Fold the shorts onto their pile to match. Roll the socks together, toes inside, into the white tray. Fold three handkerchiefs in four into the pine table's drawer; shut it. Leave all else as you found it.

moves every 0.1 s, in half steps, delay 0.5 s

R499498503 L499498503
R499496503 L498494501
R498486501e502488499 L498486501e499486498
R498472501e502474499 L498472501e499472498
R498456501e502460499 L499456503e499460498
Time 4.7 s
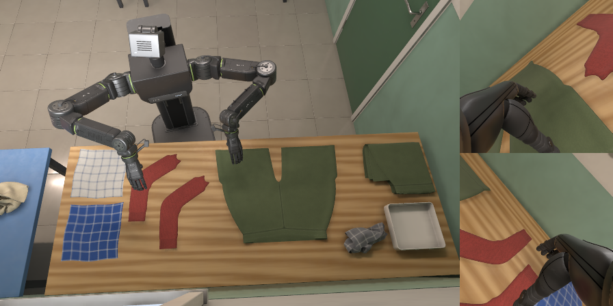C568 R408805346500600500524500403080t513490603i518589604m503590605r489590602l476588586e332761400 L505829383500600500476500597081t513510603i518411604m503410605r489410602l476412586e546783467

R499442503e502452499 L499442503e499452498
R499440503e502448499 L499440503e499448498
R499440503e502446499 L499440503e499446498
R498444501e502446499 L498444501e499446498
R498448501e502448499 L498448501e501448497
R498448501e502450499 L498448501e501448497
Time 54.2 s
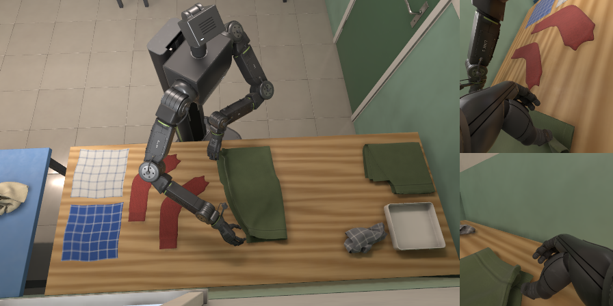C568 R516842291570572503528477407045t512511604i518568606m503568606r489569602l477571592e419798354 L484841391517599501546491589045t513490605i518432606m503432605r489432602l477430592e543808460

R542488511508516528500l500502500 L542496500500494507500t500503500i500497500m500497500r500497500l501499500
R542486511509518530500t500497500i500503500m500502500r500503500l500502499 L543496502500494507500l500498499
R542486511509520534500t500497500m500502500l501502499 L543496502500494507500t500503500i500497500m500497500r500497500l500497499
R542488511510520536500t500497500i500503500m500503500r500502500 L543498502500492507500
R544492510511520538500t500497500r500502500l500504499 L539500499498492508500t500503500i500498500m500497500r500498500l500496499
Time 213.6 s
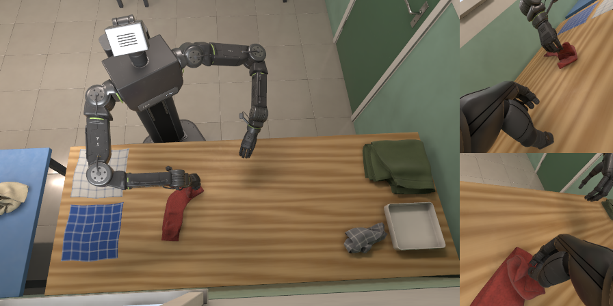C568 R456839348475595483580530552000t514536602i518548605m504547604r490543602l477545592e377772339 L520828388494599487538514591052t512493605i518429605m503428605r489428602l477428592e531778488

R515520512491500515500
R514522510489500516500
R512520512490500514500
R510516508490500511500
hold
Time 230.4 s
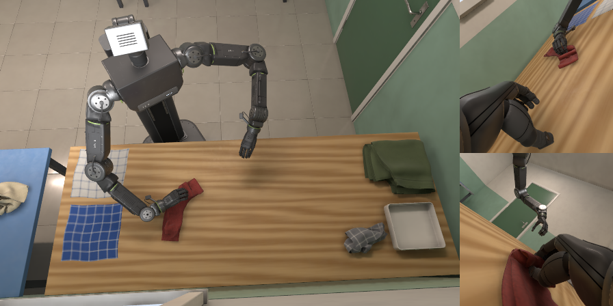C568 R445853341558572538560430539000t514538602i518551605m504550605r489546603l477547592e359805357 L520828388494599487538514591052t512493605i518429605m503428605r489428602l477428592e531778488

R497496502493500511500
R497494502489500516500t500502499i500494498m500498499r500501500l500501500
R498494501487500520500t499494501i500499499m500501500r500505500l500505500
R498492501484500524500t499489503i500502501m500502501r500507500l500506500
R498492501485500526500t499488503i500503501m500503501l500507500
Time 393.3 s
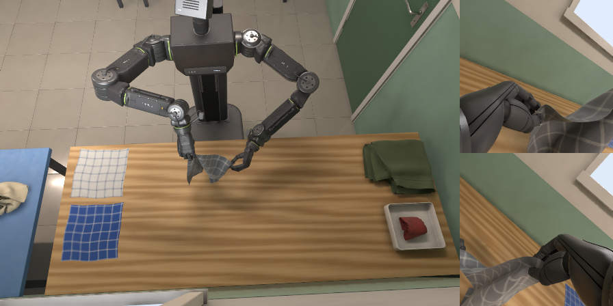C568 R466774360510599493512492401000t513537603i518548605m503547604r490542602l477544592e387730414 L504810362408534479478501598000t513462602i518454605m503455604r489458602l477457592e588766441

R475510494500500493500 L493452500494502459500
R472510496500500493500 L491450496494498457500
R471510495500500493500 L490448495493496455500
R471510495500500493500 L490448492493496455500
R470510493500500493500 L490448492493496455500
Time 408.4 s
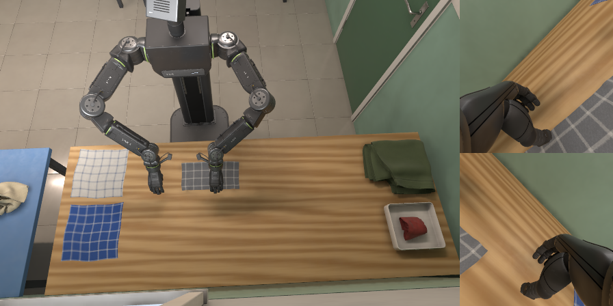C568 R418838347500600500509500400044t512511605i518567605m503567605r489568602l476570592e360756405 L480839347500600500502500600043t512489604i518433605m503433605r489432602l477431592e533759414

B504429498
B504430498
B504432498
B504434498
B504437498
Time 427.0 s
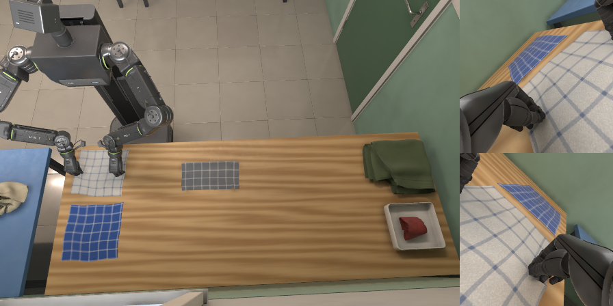C568 R313856370504600496507495400000t511538605i516544606m503539605r489538602l477540592e245773399 L359856370496600496507505600000t510460604i517461605m503458605r490461602l476460592e427774405

R494492501t501499500i500501500m500501500r500501500l499504500 L507492503t503504500i500494501m500501500r500498500l500497500
R494496501t501496500i500504500m500506501r500506500l499507500 L506496501t503508501i500493500m500495501r500494500l500493500
R494498501t501499500i500502500m500502500r500504500l500503500 L506498501502500499500t501503500m501499500r500498500l500497500
R494498501t501493500i500507500m500508500r500508500l500507500 L506498501t500508501i500493500m500492500r500492500l499492500
R496498500501500502500t500499500i500501500m500501500r500501500l501501500 L506500501t500502500i500498500m500498500r500498500l500498500
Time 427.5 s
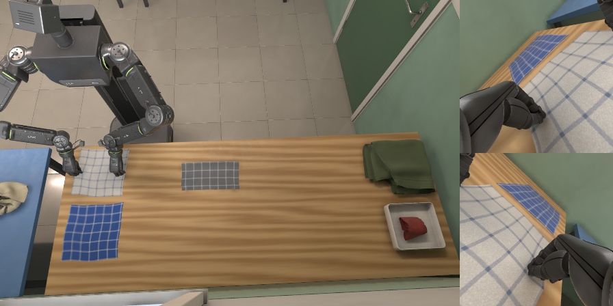C568 R312854370504600497507496400000t512536605i517543606m503541605r489542602l477542592e244772399 L360854370497600496507504600000t510462604i518459605m503456605r490457602l477456592e428774406

R496498500t500494500i500506500m500505500r500505500l501505500 L506498501t500507500i500494500m500493500r500493500l500494500
R496500500t500499500i500501500m500501500r500501500l500501500 L506498501t500502500i500499500m500499500r500498500l501499500
R494500501t500493500i500507500m500507500r500507500l500507500 L507498503t500507500i500493500m500493500r500493500l501493500
Rt500499500i500501500m500501500r500501500l500501500 Lt500502500i500498500m500499500r500499500l501498500
R495498503t500494500i500506500m500506500r500506500l500506500 L506500501t500507500i500493500m500493500r500494500l500493500
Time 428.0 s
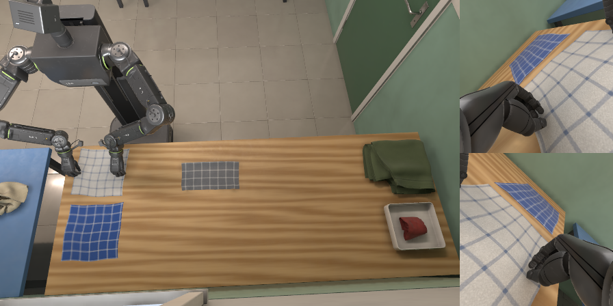C568 R310854370504600497506497400005t513530605i518548605m503549605r489549602l476551592e243771400 L362854370497600497507503600009t513472605i518450606m503450605r489449602l476447592e429773406

R497498502t500499500i500501500m500501500r500501500l500501500e502492496 L506500501502500499500t500501500i500499500m500499500r500499500l500499500e498492497
R496498500t500493500i500506500m500506500r500506500l500506500e502492496 Lt500507500i500494500m500493500r500493500l500494500
R496498500501500502500t500499500i500501500m500501500r500501500l500501500 Lt500501500i500499500m500499500r500499500l500499500
R497500502t500494500i500506500m500506500r500506500l500505500 L501498502t500507500i500493500m500494500r500493500l500493500
Rt500499500i500501500m500501500r500501500l500501500 L501498502t500501500i500499500m500499500r500499500l500499500
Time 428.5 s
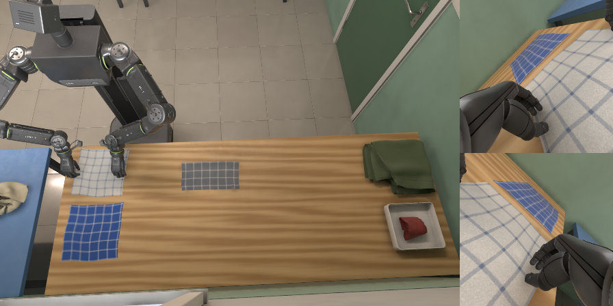C568 R309854370503600498506498400015t512526605i517553606m503553605r489554602l477556592e242770400 L363854370497600497507503600021t513478605i518444606m503444605r489443602l477441592e431772407

R499500503t500494500i500506500m500506500r500506500l500506500 L502500503t500507500i500493500m500494500r500494500l500494500
R499502503t500490500i500510500m500510500r500510500l501508500 L501502502t500510500i500490500m500490500r500490500l500490500
R499506503t500485500i500515500m500515500r500513500l500514499 L501506502t500516500i500485500m500485500r500486500l500488499
R500510500t500482500i500517500m500517500r500516500l500516497 L501510502t500518500i500483500m500482500r500482500l501488497
R500512500t500483500i500516500m500516500r500517500l500515496 L499512503l500491496
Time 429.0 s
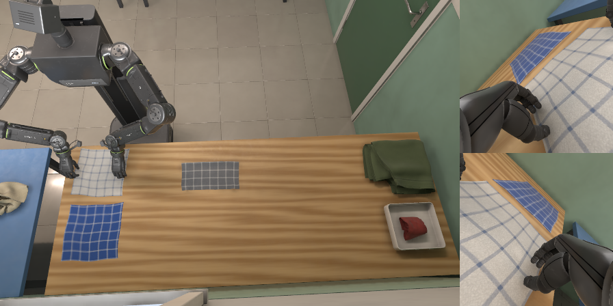C568 R308854370503600498506498400026t512520605i518559606m503559605r489559602l477561592e242769400 L364854370498600498507502600033t512483605i518438606m503438605r489437602l477436592e430771407

R501510502t500488499r500511500l500509497 L499510503i500493499l500493497
R499506503r500507500l500505498 L499506503
Rt501497499r500502500 L501504502501500497500
R499504503
Rt501498500
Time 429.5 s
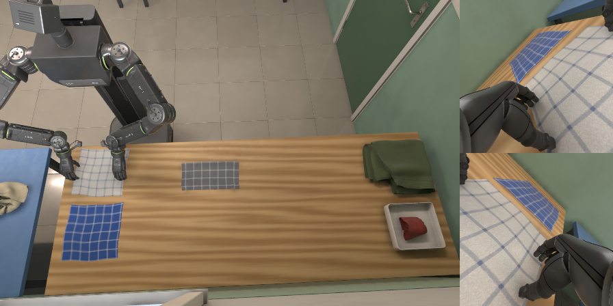C568 R308855370502600498506498400060t512503605i518576606m503576606r489575602l477577591e242770400 L364855370498600498507502600069t512502605i518420606m503420606r489420603l477421590e430772407

Rt501498500
hold
Rm500501500
Rt500502501m501500500r500496500l500497502 Lt500498501i500503501m500501500r500504500l500503501
Rt500509502i500497501m500498500r500495500l500496502 Lt500491502i499506501m500502500r500506500l500505502
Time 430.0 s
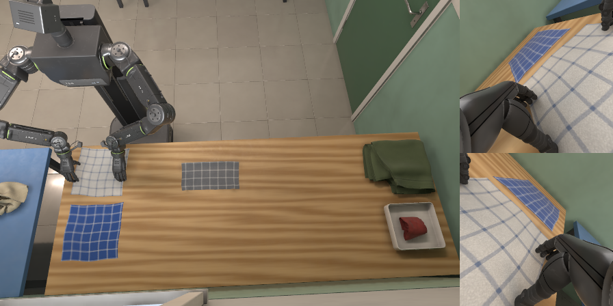C568 R308856370502600498506498400077t512494604i518584606m503584605r489585602l477584588e243771400 L364856370499600499507501600077t512505605i518416605m503416605r489415603l477416588e430772407

Rt500515502i500494501m500496500 Lt500485502i499509501m500504500l500504502
Rt500516502i500493501 Lt500484502i499508501
L500504500498500501500m500504500r500502500
Rt501512501i500497500m500497500r500498500l500498501 Lt501489500i500503500m500503500r500502500l500502501
Rt501510500i500498500 Lt501490500i500502500r500502500
Rt501493499i500507499m500500499r500501500l500501500 Li500502500m500502500r500502500
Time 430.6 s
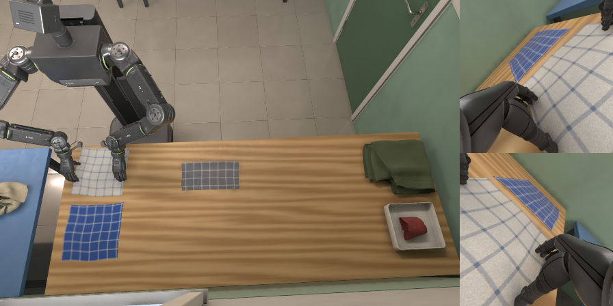C568 R308856370502600499506499400073t512496605i518582606m503583605r489580602l477581589e243771400 L364856370499600499507501600071t512503605i517421606m503417605r489420603l477420590e430772406

Rt501498499i500504499m500499500r500497500l500498501 Lt501507498i501493499m500499500r500497500l500497499
Rt501493498i500504498m500502500r500502500l500502499 L502506499t501507498
Rt500497499i500502499m500499500r500497500l500499501 Lt501508498m500498500
Rt501505500i500498500m500496500r500497500l500498501 Lt501506499
Rt500499500i500499500m500499500r500499500l500501500 Li500501500m500500501r500501500l500501500
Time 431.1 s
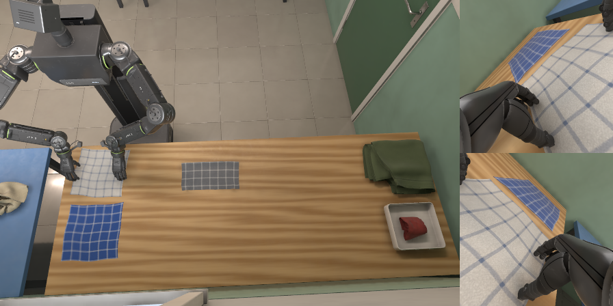C568 R308855370502600499506499400059t512505606i518575607m503578605r489578602l477579590e243770400 L364855371498600499507501600058t511495606i517427606m503422605r489423603l477422591e430772406

Rt501505500i500496500m500499500r500497500l500498501 Lt501502500m500501500l500501500
Rt501511500i500494500m500498500l500497501 Lt501501500m500501500
Rr500497500 Lt501500500l500501501
Rt501511500i500495500m500496500r500497500l500497501 Lt501496501r500504500l500503501
Rt501507500r500496500l500497500 Lt501490501i500504500m500503500r500506500l500505502
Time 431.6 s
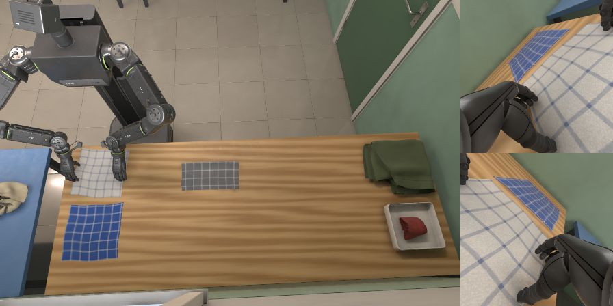C568 R308856370502600499506499400064t512501605i518580606m503577605r489576602l477578591e243770400 L364856370498600498507502600069t512502604i518420605m503421605r489420603l477419589e430773407

Rt500504500m500497500r500495500l500496500 Lt501484501i500507501m500504500
Ri500499500m500497500r500495500l500496500 Lt501482500i500507500m500505500
Rt500502500l500497500 Lt501485500i500505500r500502500l500502500
Rt500501500m500499500r500499500l500499500 Lt500504499i500496499m500499500r500497500l500497499
Rt500499500i500502500m500502500r500504500l500503500 Lt500509499
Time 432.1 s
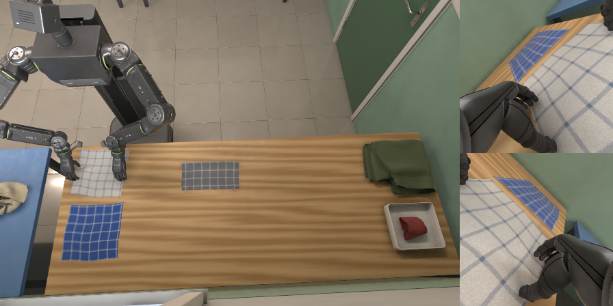C568 R308856370502600499506499400053t513508605i518573606m503574605r489572602l477573592e243770400 L364856370498600498507502600067t512501604i518422606m503421605r489424603l477423591e430773407

Rt500496500i500504500m500505500r500508500l500507499 Lt500511499
Rt500495500i500505500m500505500r500509500l500508499 Lt500509500
Rt500495500i500503500m500504500 Lt500507500
R501498502500500500500t500495500l500503499 L501498502500500500500m500499500
Rt500495500
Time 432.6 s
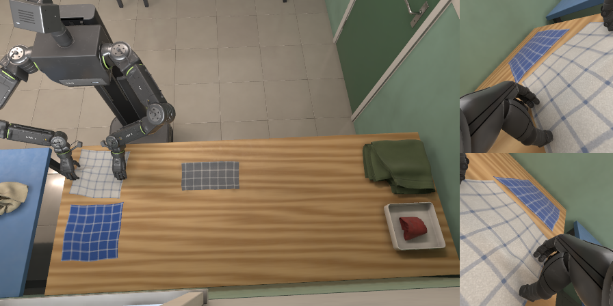C568 R308856370502600499506499400051t512507605i517572606m503571605r489568602l477569592e243770400 L364856370498600499507501600053t513491605i518427606m503425605r489426603l477424591e430772407

Lm500498500
Rt501497499 Lt500501500m500499500
R499500503t501499499 Lt500498500
Rt500501500 L499500503t500496500
Rt500500501i500502499m500502500r500502500l500501500 Lt500498500i500497500m500498500r500497500l500498499
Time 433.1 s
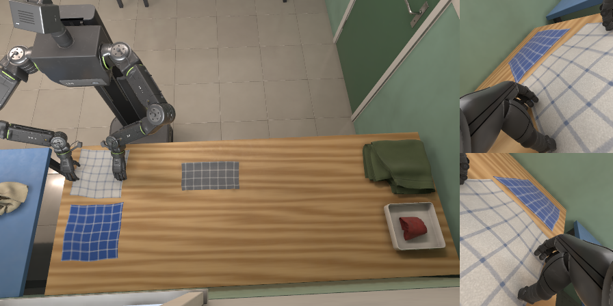C568 R308856370502600499506499400061t512503605i518576606m503576605r489577602l477578591e243770400 L364856370498600499507501600064t512501604i518423605m503424605r489424603l477422591e430772407

R500498500t500498500i500504499m500504500r500503500l500503499 L498498501t500501500i500496500m500497500r500496500l500497499
R502496499498500501500t499500500i500502500m500502500r500501500l500501500 L497496499497500499500t500500501i500499500m500499500r500498500l500499500
R504496495497500502500t500495499i500505500m500505500r500504500l500504498 L498496497t500504500i500496500m500495500r500495499l500496498
R504494495495500503500t500499500i500500501m500501500r500501500l500501500 L495496496496500498500t500501500i500499500m500499500r500499499l500499500
R504496495t500495500i500504500m500505500r500505500l500504498 L498496497t500505500i500495500m500495500r500495500l500496498
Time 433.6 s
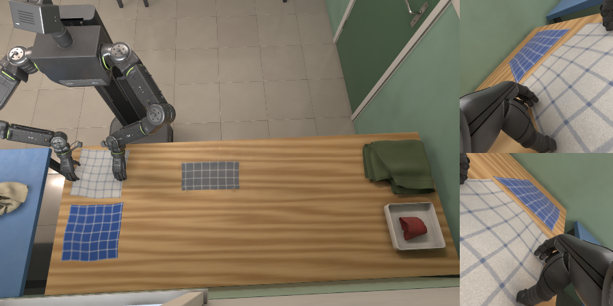C568 R308856370502600499506499400064t513500604i518576606m503577605r489577602l477578590e243770400 L364856370498600499507501600064t513500604i518423605m503423605r489424603l477422591e430772407

R503498498498500504500i500503500 L497496499r500497500
R502500499502500503500 L499500498502500499500
R500504500506500501500 L500504500504500500500
R500506500507500500500 L500506500506500499500
R501508502 L501508502506500499500
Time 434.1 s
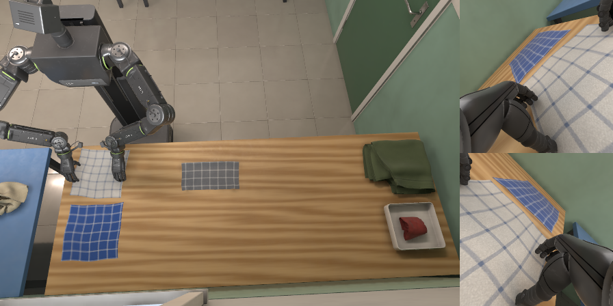C568 R309855369501600497506497400071t513497604i518581605m503581605r489581603l477581589e243770399 L363855369499600497507503600071t512502604i518419605m503419605r489419602l477419589e430772406

R501506502504500500500
hold
hold
Lt500499500
Lm500500501
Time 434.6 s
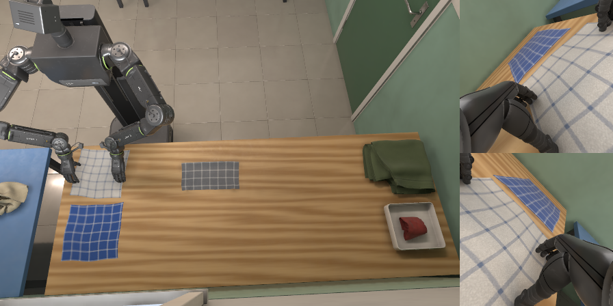C568 R309856368500600500506500400078t512494604i518584605m503584605r489584603l476585588e244770398 L363856369500600500507500600078t512506605i518415605m503416605r489415602l476416588e428772406

Rm501499501
Rt500501500i500499500m501498501r500499500l500499500 Li500501500m500501501
Rm501498502 Lt500499500r500501500l500501500
Rt500502500m500498501r500497500 Lt500498500i500501500r500503500
Rt500509502i500496501m500496501r500494500l500496502 Lt500490501i500505501m500503500r500506500l500505502
Rt500501500i500499500m500498500r500500499l500500501 Lt501483502i499509502m500506501
Lt501483501i499509501m500506500r500504500l500504502
Rr500503500 Lt501490501i500505501r500503500
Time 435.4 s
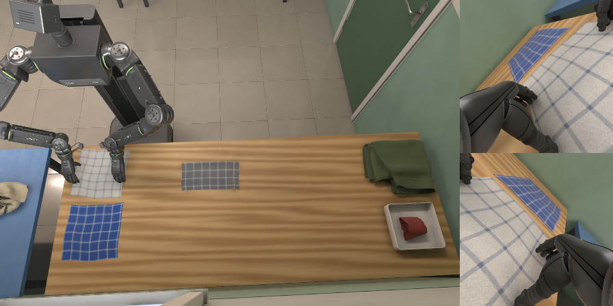C568 R309856368500600500506500400078t512494604i518584605m503585605r489584603l477584588e245770398 L363856369500600500507500600077t512505605i518416605m503416605r489415602l476416588e428772405

Rm501497501l500502499 Lt500498500i500501500m500502500l500501501
Rt500504501i500498501r500494500l500497501 Lt500502500r500501500
Rt500510501i500495501m500495501l500495502 Lt500505499i500498499m500499500r500498500l500499500
Rt501517501i500491501m500494501 Lt500508499i500496499m500498500r500496500l500498499
Rt501524500i500487501m500491501 Li500495499m500499500r500497500
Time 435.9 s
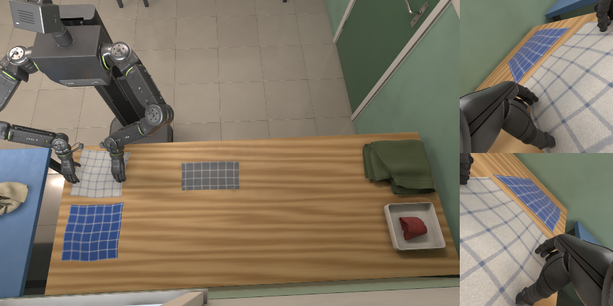C568 R309856368500600500506500400073t512497605i518582605m503584605r489582602l476583588e245770398 L363855369500600500507500600058t512493606i517424607m503420605r489422602l476421590e428772405

Rt502528497i500484500m500490500r500498500l500498501 Lt500506499i500497499
Rt501519497i500489499m500491499r500496500l500496502 Lt500504499
Rt501507498i500493499m500495499 Lm500501501r500501500l500499500
Rt500492501i500500499m500501500r500499500l500499500 Lt501491501i500504501m500503501r500506500l500504501
Rt499479502i500507500m500505501r500504500l500503499 L499504503t501483501i500509501m500506500r500507500
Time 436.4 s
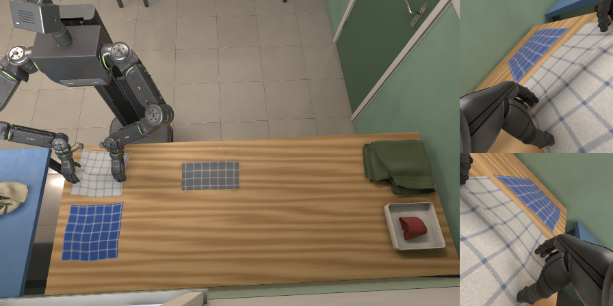C568 R309856368500600500506500400065t512503605i518579606m503582605r489577602l476579590e245770398 L363856369500600501507499600061t512496605i517423606m503421605r489421602l476421590e428772405

Rt499476501i500510500m500507501r500505500l500505498 Lt501485501i500508501m500505500
Rt499477500i500510500l500505498 Lt500492500i500504500r500503500l500502501
Rt500482498i500507499m500506500r500502500 Lt500497499m500502500r500503500l500503500
Rt500491499i500502500 Lt500500499m500502500r500504500l500504500
Rt500499500m501506501 Lr500505500l500504500
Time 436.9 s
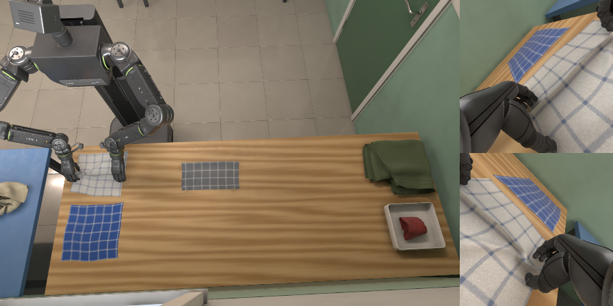C568 R309856368500600500506500400036t514522604i518569605m503572605r489574602l477575592e244770398 L363856369500600500507500600064t513498605i517421606m503422605r489423602l477423591e428772405

Rt500503500i500499500 Li500502500m500503500r500505500l500504500
Rm501505501 Lm500503500
Rt500502500m500503501l500501500
Rt500502500i500499500m500501501 Lt500501500m500501500r500499500l500499500
Lt500505500i500498500m500497500r500494500l500494500
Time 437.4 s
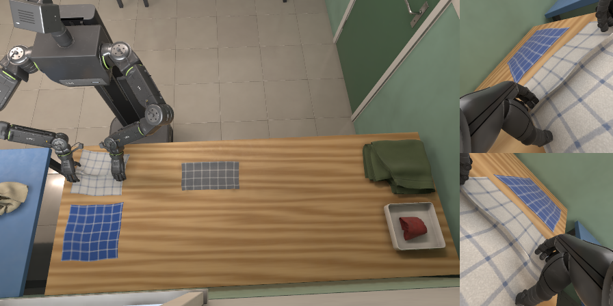C568 R309856368500600501506501400069t513496604i518580605m503577604r489579602l477578591e245770398 L363856369500600500507500600051t512490605i517426606m503427605r489429602l477428592e428772405

Lt500508500i500496500m500493500r500489500l500492499
Lt500508500i501495500m500493500r500490500l500492499
Lt500506500m500493501l500495499
Lt500502500i501497500l500497499
Li500498500m500496501
Rt500501500i500499500m500500501r500499500 Lt500499500m500497500
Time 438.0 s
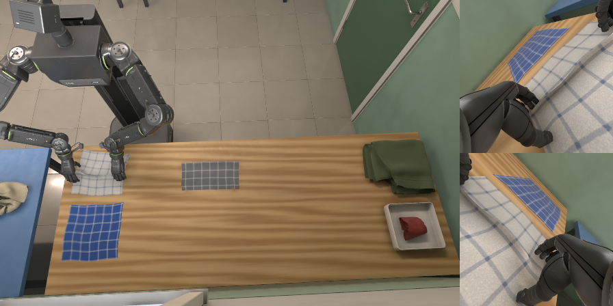C568 R309856368500600500506500400065t513500604i518578605m504578605r489579602l477579590e245770398 L363856369500600500507500600051t512491604i517427606m503429605r489432602l477430592e428772405

Lt501496500i500501500m500501500r500504500l500502501
Lt501490500i500504500m500503500r500505500l500502501
Lt501485500i500508500m500505500r500505500
Rt500501500i500499500m499499502r500498500l500499501 L501504502m500506500r500504500l500503500
Rm499498502 Lt500492500m500506500r500505500l500504500
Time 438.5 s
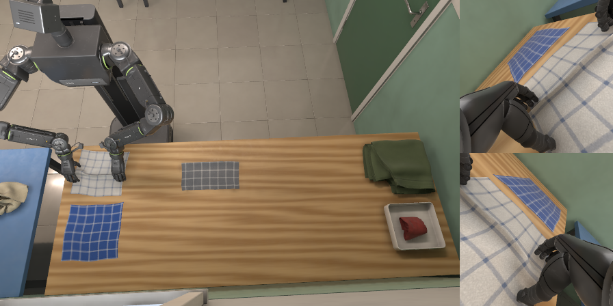C568 R309856368500600500506500400064t513501604i518578605m504578605r489579602l477579590e245770398 L363856369500600500507500600064t512499604i518421606m504423605r489422602l477424591e428772405

Ri500499500 Lt500497500i500505500m500505501r500507500l500506500
Rt500502500i500498500r500499500l500499500 Lm500504501r500506500l500505500
Rm500497500 Lt500501500i500503500m500502500r500503500l500502500
Lt500505500i500499500m500498500r500496500l500496500
R498506504503500501500 Lt500509500i500496500m500494500r500491500l500494500
